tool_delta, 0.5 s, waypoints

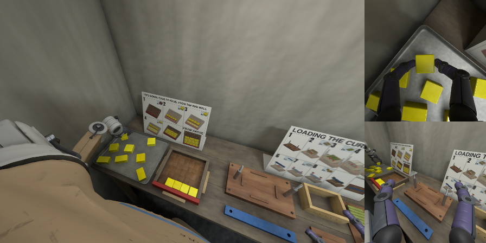R 419 470 59, -30 14 94, 95 1 30, 126, tips 0 -74 146, 0 74 147. L -371 663 538, -17 88 45, 94 0 35, 35, tips 0 26 146, 0 -26 146. Base. Head 33 45. Camera 730, 0 71 71, 100 0 0

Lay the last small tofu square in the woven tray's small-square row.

R500500499500500500500 L463531458482500534485t500490498i500512496 B500500500
